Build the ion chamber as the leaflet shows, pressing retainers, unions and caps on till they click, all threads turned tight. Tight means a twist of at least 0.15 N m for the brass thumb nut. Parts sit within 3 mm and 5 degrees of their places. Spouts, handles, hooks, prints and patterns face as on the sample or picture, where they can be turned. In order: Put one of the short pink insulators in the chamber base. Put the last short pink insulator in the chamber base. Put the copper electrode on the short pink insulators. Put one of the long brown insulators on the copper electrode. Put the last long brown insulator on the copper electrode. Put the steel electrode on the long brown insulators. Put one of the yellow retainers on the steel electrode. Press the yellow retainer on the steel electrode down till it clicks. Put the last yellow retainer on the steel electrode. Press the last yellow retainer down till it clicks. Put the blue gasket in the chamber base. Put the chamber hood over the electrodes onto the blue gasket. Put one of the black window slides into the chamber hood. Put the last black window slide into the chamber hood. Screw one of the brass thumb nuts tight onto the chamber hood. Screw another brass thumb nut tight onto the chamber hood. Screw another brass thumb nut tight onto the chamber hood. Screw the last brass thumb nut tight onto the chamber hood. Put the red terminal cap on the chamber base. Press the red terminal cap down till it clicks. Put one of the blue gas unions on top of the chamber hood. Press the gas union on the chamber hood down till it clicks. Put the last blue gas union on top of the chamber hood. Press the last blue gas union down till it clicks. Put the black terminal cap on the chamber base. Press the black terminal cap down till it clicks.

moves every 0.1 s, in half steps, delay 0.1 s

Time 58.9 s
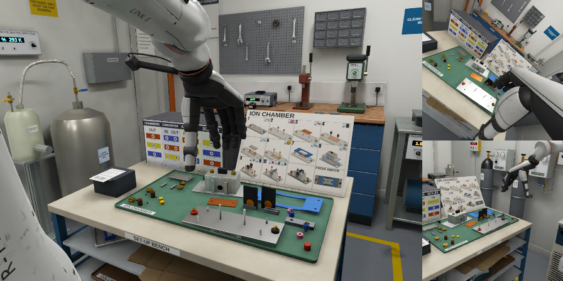C515 R493549409500600501540499592136t521485675i530648677m506649678r482650673l460647646e461479277

hold
B503503500
B509512500
R501500502 B519523500
B527534500
R498502505 B534541500
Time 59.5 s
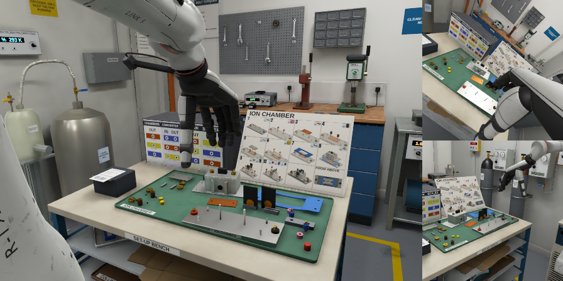C515 R490548416500600501540499592136t521484675i530648677m506649678r482650673l460647646e458479282

B536545500
B538546500
B535543500
B531538500
B523529500
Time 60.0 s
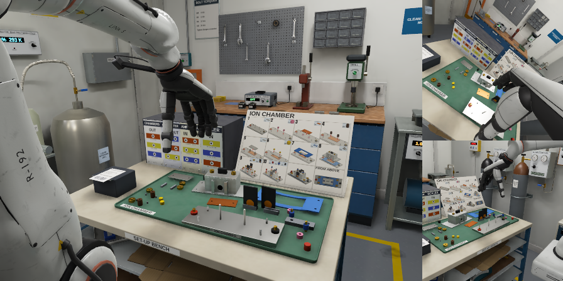C515 R475549444500600500540499592136t521484675i530648677m506649678r482650673l460647646e444479309

B515519500
hold
hold
hold
hold
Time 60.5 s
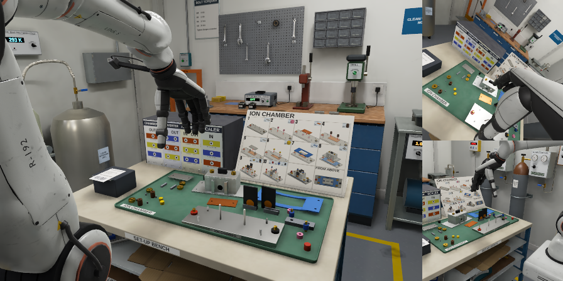C515 R472549451500600500540499592136t521484675i530648677m506649678r482650673l460647646e438479319

hold
hold
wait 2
Ri499500500m500491500r500498500
Ri496500500m500463493r500472500l501489505
Ri493500499m501429466r501427480l505450508
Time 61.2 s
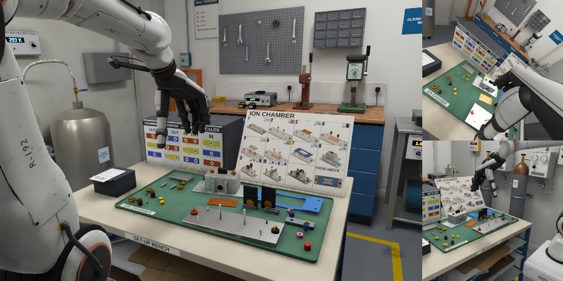C515 R471549451500600501540499592136t521484675i530648677m506647678r482649673l460647646e439479319

Ri493500499m503428436r503414438l510415480
Rm503457444r503444427l509425439
Rm502486470r503482451l507464438
Rm500497490r501499485l501496461
Rm500499493r500500497l500501491
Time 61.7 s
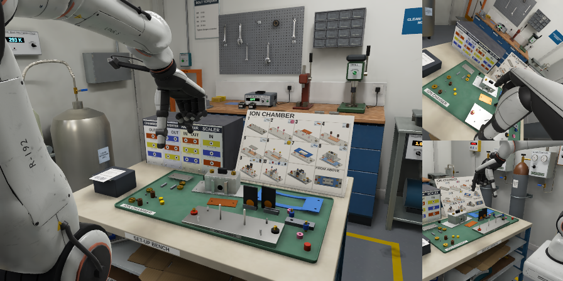C515 R471549451500600501540499592100t521484675i522648676m509563613r486557601l471553598e439479319

Rm500500494r500500497l501500497
Rr500500497l500500498
Rr500500497
Rr500500497
Rl500501499
Rr500501498
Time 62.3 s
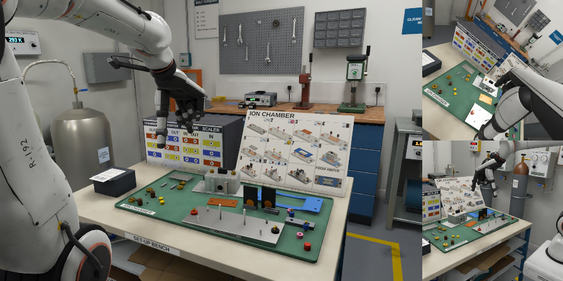C515 R471549451500600501540499592100t521484675i522648676m509562606r486556595l470555586e439479319

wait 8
R502502499
R502514499e500514500
R499530498e500532500
R499544498e500542500
R502548499e500542500
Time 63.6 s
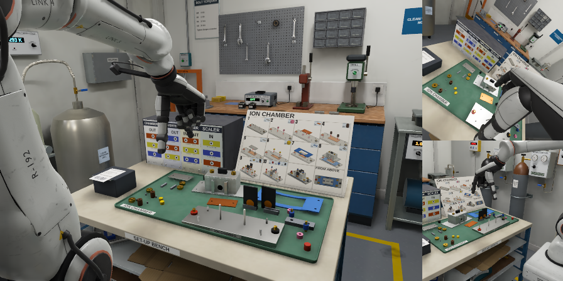C515 R471553451500600501540499592100t521484675i521648676m509562606r486557594l470556585e439482319

R502546499e500542500
R499534498e499542498
R499518498e499532498
hold
R502498499
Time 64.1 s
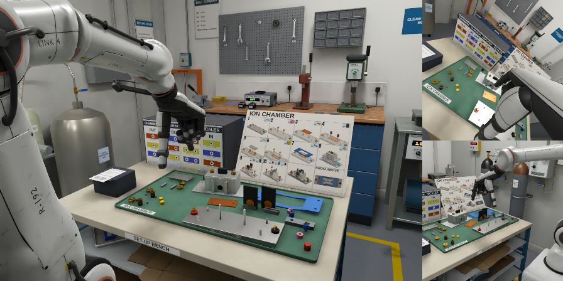C515 R471563451500600501540499592100t521484675i521648676m509562606r486557594l470556585e439493319

hold
hold
hold
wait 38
R507500497500502500500
R515500494500504500500t500503501i500490502
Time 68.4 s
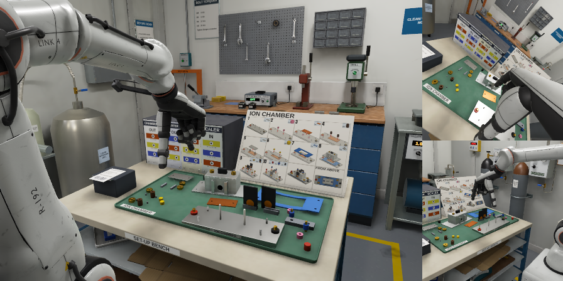C515 R471563451500600501540499592100t521484675i521648676m509562606r486557594l470556585e439493319

R522504491501506502500t500508501i500485502
R530510490501508502500t500511501i500483501
R538516487501510502500t500512500i500487500
R543518484501512502500t500512500i500488500
R545518484501514502500t500512500i500487500
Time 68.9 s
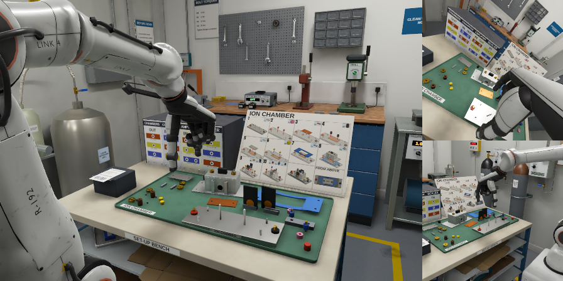C515 R479565449499600501547500589075t522498676i522627678m509562606r486557594l470556585e437493319

R545520484503514501500t500513500i500487499
R545522484503512501500t500512500i500488492
R545522484501512502500t500512500i501488483
R546520485501514502500t500510497i502488481
R545520484502514499500t500510491i502490487
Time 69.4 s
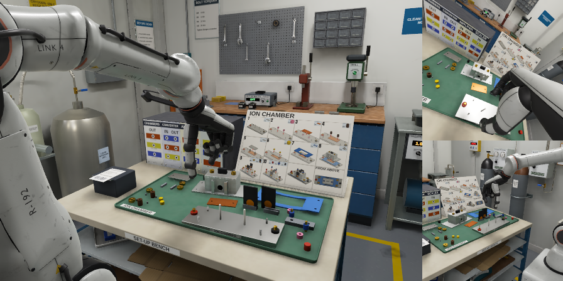C515 R491571445496600503557500582045t522517676i522604665m509562606r486557594l470556585e436492321

R545520484502512499500t501510483i502490495
R543520484500512500500t500507485i500494499
R545520484501514502500t501508487i500495500
R545522484503514501500t501511494i500497500
R543522484502512499500t502510497
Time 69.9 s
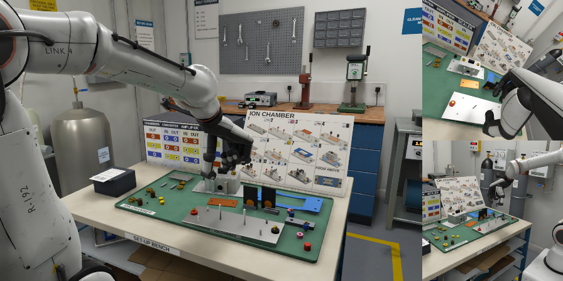C515 R503577441494600505567500575024t523532656i524593656m509562605r486557594l470556585e436492324

R543520484502512499500t501507499
R543520484502512499500t500498499i501496499l500500499
R545522484503514501500t500503497i502490496m500500496r500500496l500500497
R543520484501514502500t500502500i499500500m500500501r499500500l501500500
R543520484502512499500t501505499i500498499m500500499r500500499l501500499
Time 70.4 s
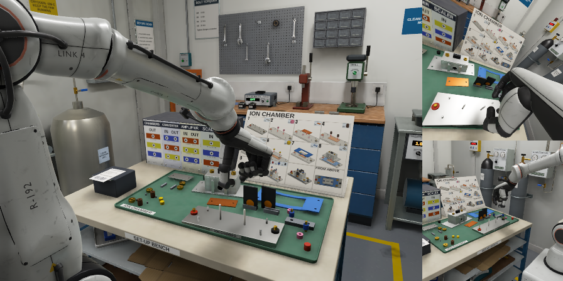C515 R515583437494599508575500566012t524541653i526586654m509562603r486557592l469556583e437491328

R543520484502512499500t500501501i499505502m500500502r500500502l500500502
R545520484502514499500t500500501m500500501
R545520484502514499500
R543522484502512499500
R543522482503512501500
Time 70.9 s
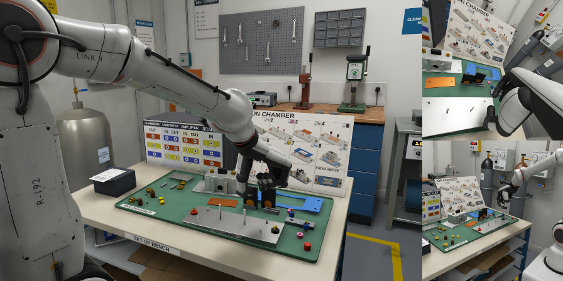C515 R527589433494599510582499557012t524542655i525591656m509562605r486557594l469556585e440491333

R543520484503512501500
R543520484502514499500
R543522484502514499500
R543520484502512499500
R545520484502512499500
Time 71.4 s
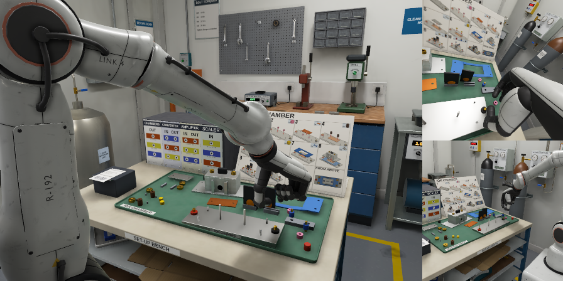C515 R539595430493599513588500547013t524542655i525591656m509562605r486557594l469556585e445491338

R541522483502512499500
R541522483502514499500
R543522484502514499500
R541520485502512499500
R533520486502510499500
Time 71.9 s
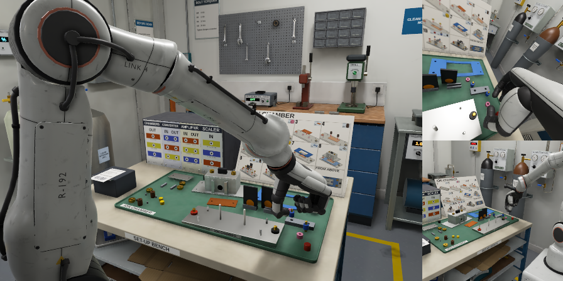C515 R551601426494599516593500536013t524542655i525591656m509562605r486557594l469556585e452492343

R526516489502508499500
R518512492500506500500
R511508495499504498500
R505504496
hold
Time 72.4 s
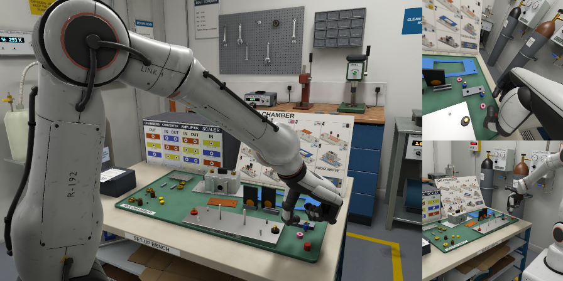C515 R557605424495598517595500531013t524542655i525591656m509562606r486557594l469556585e457493346

hold
hold
R500500500
R500502500t500501500
R498510505t500503499i500498499m500500499r500500499l501500499
R496522510502498499500t500501500i500499500m500501500r500500501l501500500
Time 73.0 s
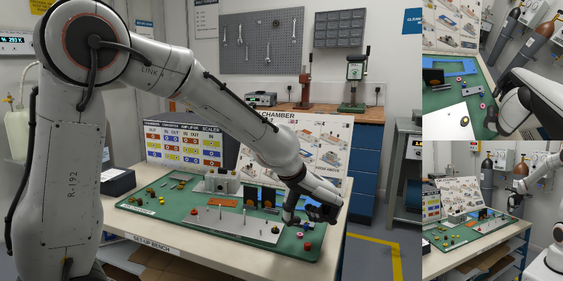C515 R557605424495598517595499531012t524543655i525591656m509562605r486557594l469556585e457493346

R495538513t500502499i500498499m500500499r500500499l501500499
R496546512t500504499i500497499m500500496r500501496l500500497
R497544508t501506498i501495498m500500495r500500496l501500496
R499532503t500498501i500501501m500500502r500500502l500500501
R499518498m500500503r500500503
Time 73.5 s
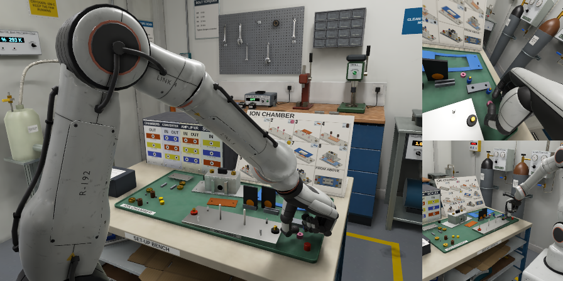C515 R556616427495598517595499531004t525548653i525586655m509562601r486557590l470556581e462494350

R499508498r500500503
Rm500500501
R499498498m500500501
R499498498500498500500
hold
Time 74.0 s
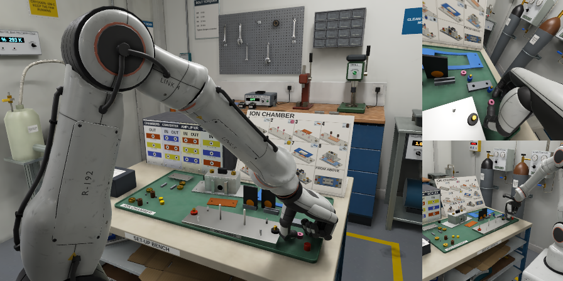C515 R556618427495598517595499532011t524543655i525590656m509562605r486557594l470556584e463495351

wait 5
R499498498
hold
hold
hold
R500502500
R500504500
R498506501
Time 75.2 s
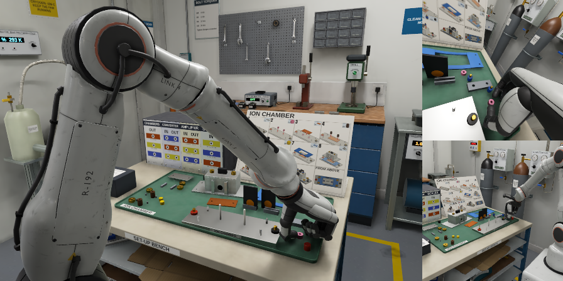C515 R556618427495598517595499532011t524543655i525590656m509562605r486557594l470556584e464495351

R497506499
R499506498
R499506498
R499498498
hold
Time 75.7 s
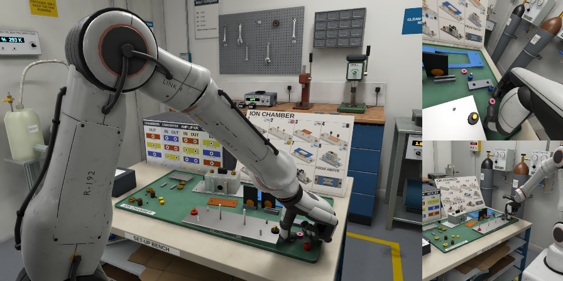C515 R556619427495598517595499532011t524543654i525590656m509562605r486557594l470556584e464495352

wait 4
Rt500501500
R500500500i500499500
Rt500503499i500497499m500500497r500500497l501500498
Rt500505500i500495500m500500501r499500500l501500500
Rt500504500m500500501r500500501l500500501
Ri501496501
Rt500502500i501495500
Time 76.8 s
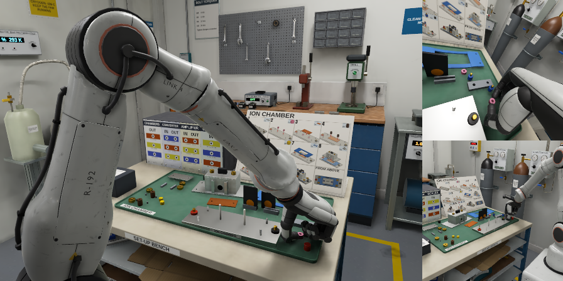C515 R556619427495598517595499532005t525548654i525586656m509561605r486557593l470556584e464495352

Rt500502500i501495500
Rt500499499i500499499
Rt500501498i500498498m500500498r500500498l501500498
Rt500503498i500497498m500499495r500500496l501501496
Rt500502499i500498499r500500496
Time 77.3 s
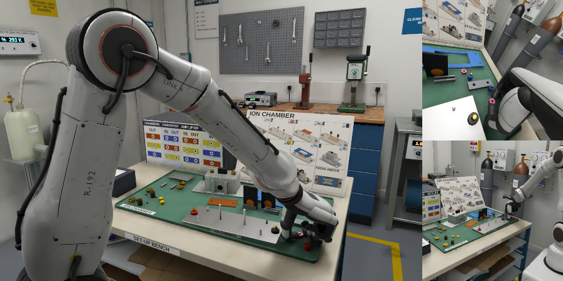C515 R556619427495598517595499532003t525548654i526583656m509561604r486557593l470556584e464495352

Rt500502500m500500495r500500496l501500496
Rm500500496r500500496l500500497
Rm500501497r500501497l500501497
Rm500501498
R499486498
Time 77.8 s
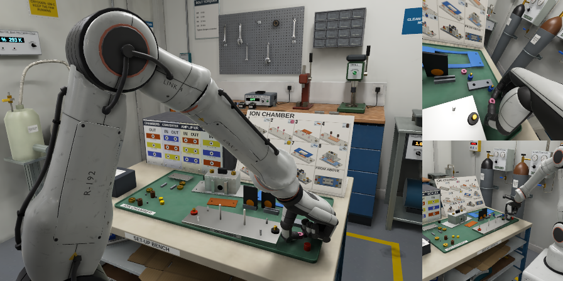C515 R556619427495598517595499532003t524548654i526583656m509561597r486557587l470557578e464495352

R497472499
R494456502499498498500
R489448505499494498500
R479448507500488500500
R470454510501482502500
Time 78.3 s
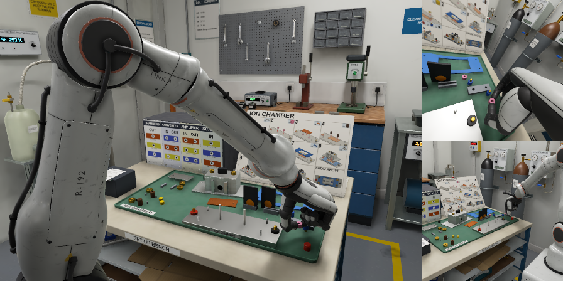C515 R555610428496598517594498535003t524548654i526583656m509562596r486558587l470558578e460494348

R463464515500478500500r499501499
R459470517500474500500t500503499i500498499m500500499r499501498l500500499
R455478516501472502500i500497499m500501498r499501497l500500498
R454482519501472502500m500501497r500501497l500500497
R450488521501470502500t501504499i501496499m500501496r500501497l501501497
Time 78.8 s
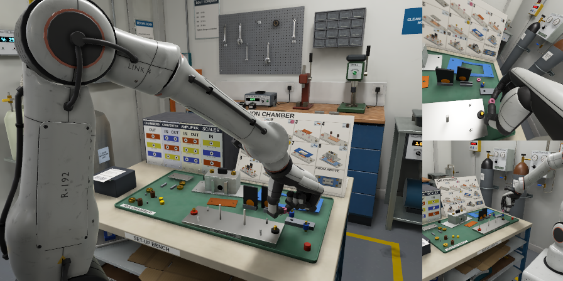C515 R544602432492599515584498555003t524549654i526583656m509563595r486559584l469558576e453492344

R446490520501466502500m500501496r500501497l501501497
R440494523501462502500r500501497l500501498
R435496527501460502500i500496498m500500498r500502498
R426500531501456502500
R420500531501452502500
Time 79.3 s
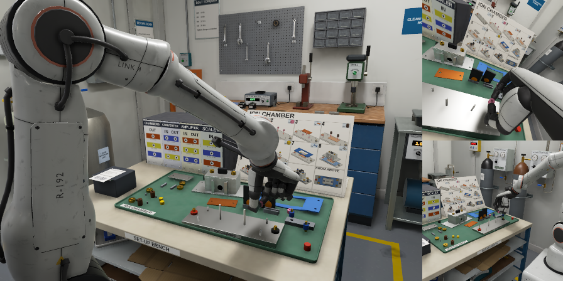C515 R528600438488599511560498580003t525549654i525583657m509564590r486560580l469559573e450492342

R414502533499448503500
R416502533499450503500
R425502529502456504500
R442502522502464504500
R459504515502474504500
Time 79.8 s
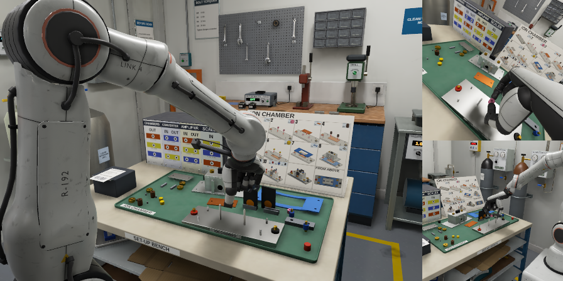C515 R507600446485599504521499598003t525549654i526583656m509563590r486561580l469559573e451492344

R473506509501484502500
R484506504501492502500
R493504503501496502500t500504499i501496499
Rt500502499i501498499m500500502r500500501l501500501
Rm500499504r500499503l501499502
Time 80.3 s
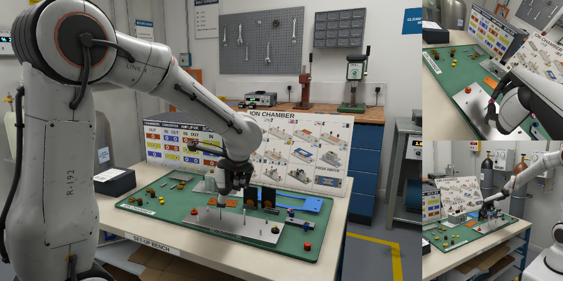C515 R501602449484599503510499600003t525549654i526583657m509564590r486561580l469559573e452492346

Ri500498499m500499505r500498504l501499503
Rl501499503
hold
R500502496499500503500i500497499m500500502r500500502l501499502
R501506493499498503500
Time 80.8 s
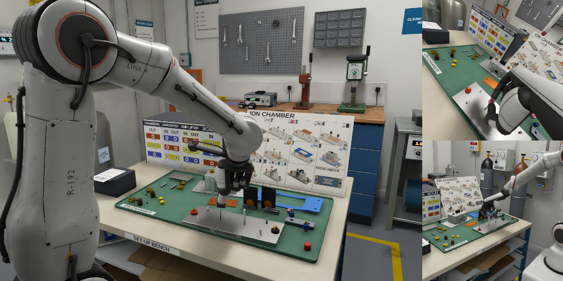C515 R501602449484599503510499600003t525549654i525583657m509562595r486559584l469558577e452492346

R502508495
R499506498
R499506498
R499508498
R499508498
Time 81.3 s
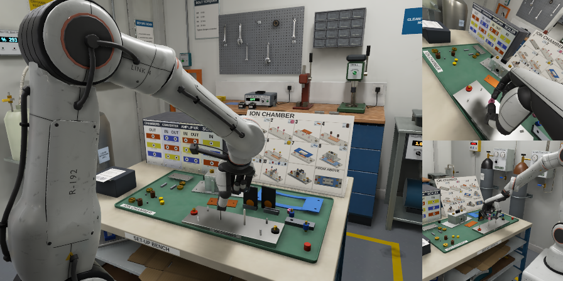C515 R502604448483599502509499600002t525549654i525583657m509562596r486559586l470557578e454492347

R499498498
R499496498
hold
hold
hold
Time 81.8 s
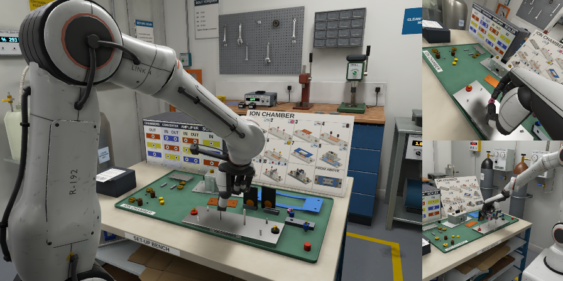C515 R502604448483599502509499600002t525549654i525583657m509562596r486559586l470557578e454492347

hold
R499500498
R499504498
R499506498
R499508498
hold
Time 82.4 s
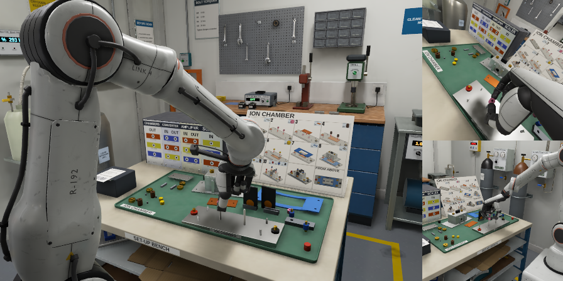C515 R502604448483598502509499600002t525549654i525583657m509562596r486559586l470557578e454493347

Rt500503499i501496498m500500499r499500499l500501499
Rm500500498r499500497l500501498
Rt500504499i501495498m500501496r500501496l500501497
Rl500501497
R500508496m500501496r500501497l500501497
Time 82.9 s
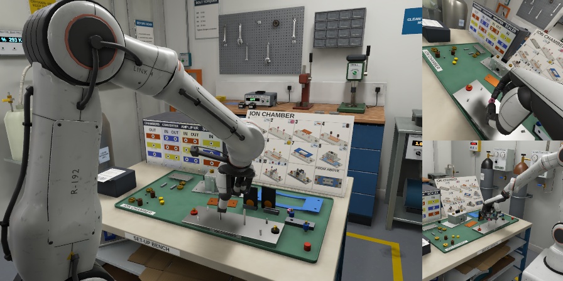C515 R502605448483598502509499600002t524549654i526583657m509563594r486559583l469558576e454493348

R500520496r499501497
R499534498
R499544498m500500499
R498538496
R498524496r500501499
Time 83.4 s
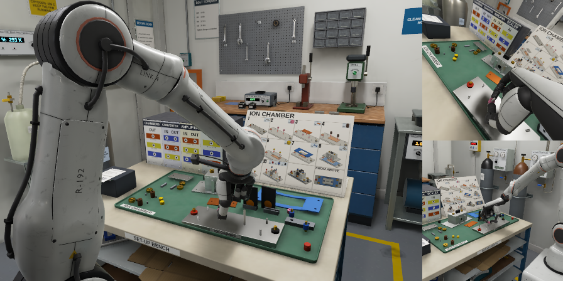C515 R502612448483598502509500600002t524550654i526583657m509564590r485560580l469559573e457493351

R498512496t500501499i500498499
R499508498t500499500i500501500r500499500
R499504498r500499500
Rt500498500i500501500
Rt500497500i500502500
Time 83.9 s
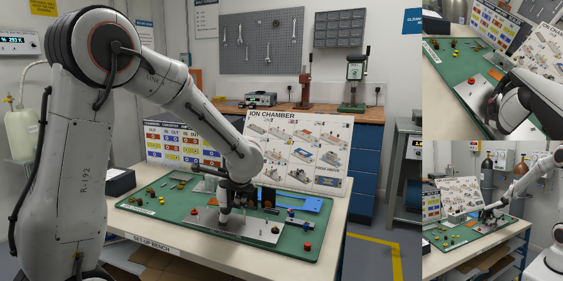C515 R502616448483598502509500600004t524549654i525585657m509564590r486560580l469559573e458494352

Rt500496500i499503500
Rt500498500i499503499
Rt500501500i500501499m500499505r500499502l501498503
R501490497t500498501i500502500m500498510r500498506l501497504
R501478497i500502500m500498510r500499505l501498507
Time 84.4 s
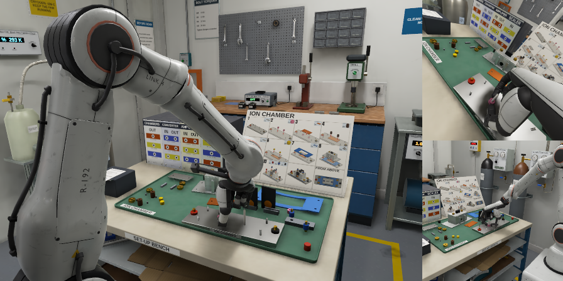C515 R502616448483599502509499600008t524546654i525588656m509563591r486560580l469558573e458494352

R509462501500496500500m499500509r500499509
R519450505499492498500m499500506l501500503
R541442511500482496500r500499506l501500502
R561446516500472496500m500500502r500500503l500500502
R577456520500466494500r500500502l500500502
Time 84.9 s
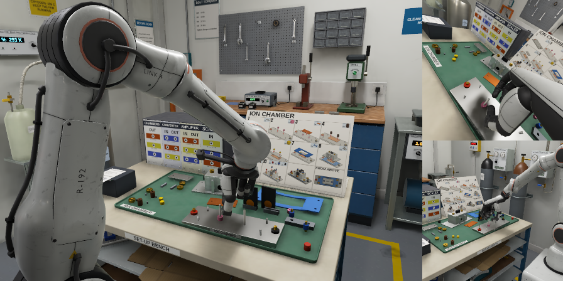C515 R506605449485599501502499600011t524543655i525590657m509561604r486557591l470556581e458494351

R583468524500464494500l500500503
R588474524501464493500l501500502
R587480522501462493500
R587484522503462492500l501499501
R585490523504462494500
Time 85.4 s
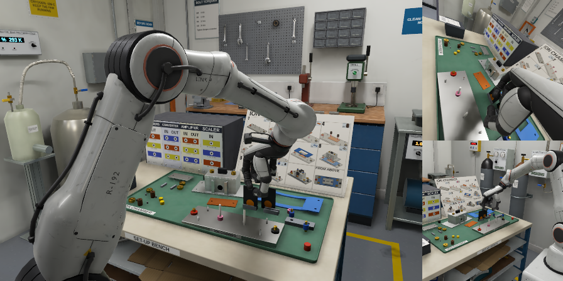C515 R529596455492600497468500595011t524543655i525590657m509561605r486557593l470556584e476502363

R585496523504464494500
R580504521504466494500
R575518519504468494500
R568536517504470494500
R549552514502478495500
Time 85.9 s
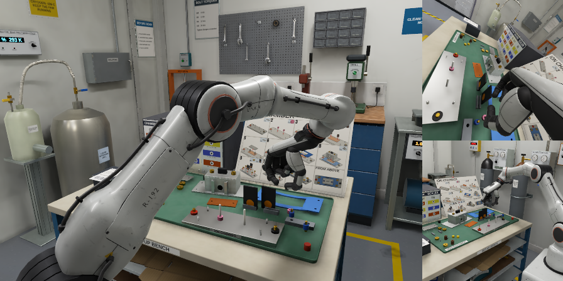C515 R552596461498600499439500579011t524543655i525590657m509561605r486557594l470555585e496522376

R526554506503488497500
R510544502
R503530501
R497518499
R497510499
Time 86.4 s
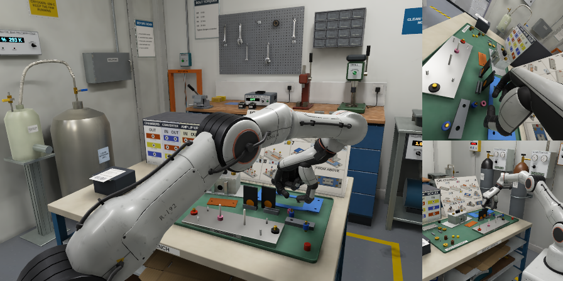C515 R560609464500600501430500571011t524543655i525590657m509561605r486557594l470555585e505536381

hold
hold
hold
R497498499500498500500
hold
R496504495500498500500
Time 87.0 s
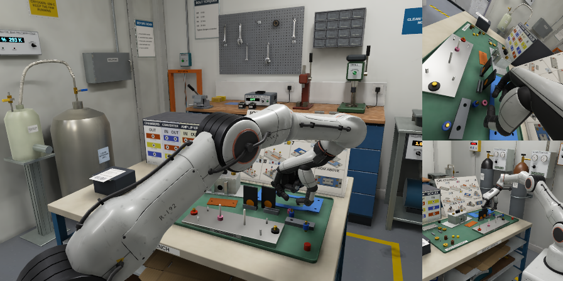C515 R560610464501600501430500571011t524543655i525590657m509561605r486557594l470555585e504536381

R491510493500496500500
R488520492500492500500
R488528492500492500500
R491530493
R494522496500498500500
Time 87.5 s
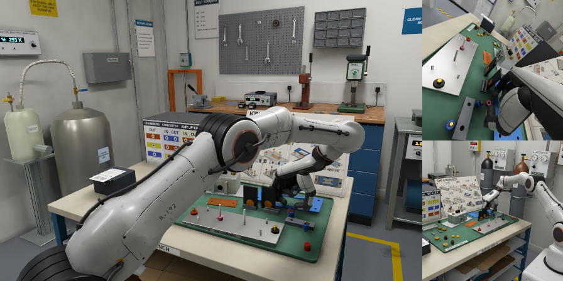C515 R558615462501600501426500568011t524543655i525590657m509561605r486557594l470555585e504536382

R497514499
R500506500
R499502498
hold
Rt500504500i500496500
